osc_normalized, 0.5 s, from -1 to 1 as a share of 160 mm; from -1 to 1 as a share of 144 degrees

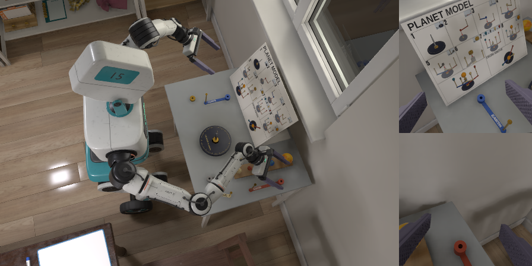R 722 -268 125, 72 -37 -59, -46 -89 0, 111. L 481 281 266, 69 -27 -68, -33 -94 4, 128. Base. Camera 256 -583 1646, 7 35 -93, 99 -14 3

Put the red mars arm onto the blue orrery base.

[0.071, -0.041, -0.403, -0.001, 0.001, -0.028, 0.25, 0.000, 0.000, 0.000, 0.000, 0.000, 0.000, -1.00, 0.000, 0.000, 0.000]
